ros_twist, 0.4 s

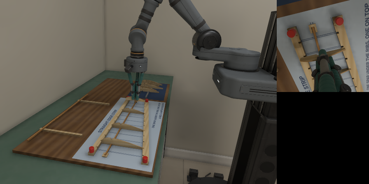R 517 31 863, 0 0 -100, -87 -49 0, 7. Base. Camera 331 940 1224, 18 -92 -34, -98 -20 4

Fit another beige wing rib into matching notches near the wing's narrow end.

twist: {linear: {x: 0.001, y: 0.011, z: -0.033}, angular: {x: 0.00, y: 0.00, z: 0.00}}
gripper: {position: 0.005}
cmd_vel: {linear: {x: 0.000, y: 0.000}, angular: {z: 0.000}}
